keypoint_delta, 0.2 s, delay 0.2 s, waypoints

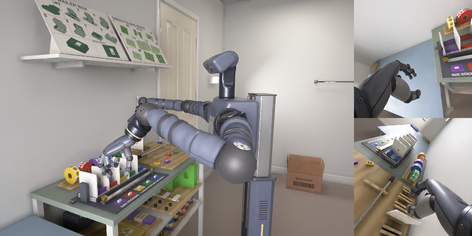R -267 344 1516, 0 100 -1, -45 -1 -89, 24, tips 15 27 125, 23 66 125, 7 66 125, -10 40 66, -22 39 59. L -195 299 735, 0 100 0, 100 0 2, 38, tips 15 -20 124, 24 -73 125, 6 -73 125, -10 -40 66, -22 -39 59. Base. Camera 492, 0 16 99, 100 0 0

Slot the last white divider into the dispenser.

R497501539499500503500501503t500501500i500500500m500500500r500500500l500500500 L500500500505500500496500501t500501500i500500500m500500500r500500500l501500499 B500500500
